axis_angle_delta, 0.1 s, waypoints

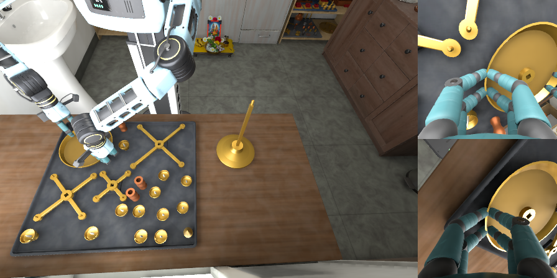R 415 -174 23, 15 21 -96, 55 79 26, 0, tips 19 -4 130, 19 7 131, -19 6 131, -19 -5 130. L 500 -15 24, -9 -24 -97, -33 -91 26, 0, tips 18 5 130, 19 -6 130, -19 -6 130, -19 6 130. Base. Camera 773 387 686, -52 -3 -85, -14 99 5

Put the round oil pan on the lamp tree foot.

right position: 0.0 -0.1 0.1; rotation: -0.58 0.78 0.24 0.5; thumb: 0.0 2.7 -1.9; index: 0.0 -3.9 -3.4; middle: 0.0 -3.8 -3.3; ring: 0.0 3.7 -3.2
left position: 0.0 0.0 0.1; rotation: 0.45 -0.71 0.54 0.3; thumb: 0.0 -2.6 -1.8; index: 0.0 3.7 -3.1; middle: 0.0 3.7 -3.1; ring: 0.0 -3.6 -3.1
base: 0.0 0.0 0.0
